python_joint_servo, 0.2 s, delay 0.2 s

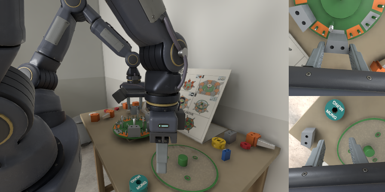R joints -4 12 -15 127 -26 40 43, 332 -276 91, 0 0 -100, 55 84 0, 45. L joints -31 38 -16 104 -13 46 91, 438 87 91, 0 0 -100, -89 45 0, 45. Torso joints 491. Base. Camera 175 -487 300, 47 85 -24, 87 -49 -2
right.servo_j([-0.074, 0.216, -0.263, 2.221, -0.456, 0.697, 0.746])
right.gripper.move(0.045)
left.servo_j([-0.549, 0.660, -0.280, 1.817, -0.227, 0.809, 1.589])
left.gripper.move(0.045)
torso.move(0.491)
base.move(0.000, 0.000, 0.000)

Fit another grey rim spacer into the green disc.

right.servo_j([0.084, 0.206, -0.403, 2.258, -0.432, 0.573, 0.798])
left.servo_j([-0.547, 0.662, -0.280, 1.817, -0.226, 0.807, 1.590])
left.gripper.move(0.035)
